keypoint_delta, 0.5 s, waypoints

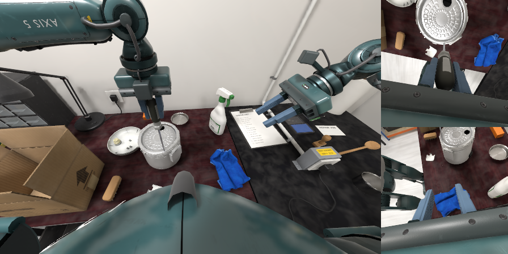R 212 248 269, -71 71 -4, -5 0 100, 42. L -102 238 271, 0 100 0, 100 0 10, 28. Base. Head -2 47. Camera 576, 0 74 68, 100 0 0

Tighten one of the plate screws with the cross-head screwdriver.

R500500501500499500500500500 L501500501473500495526500506 B500500500
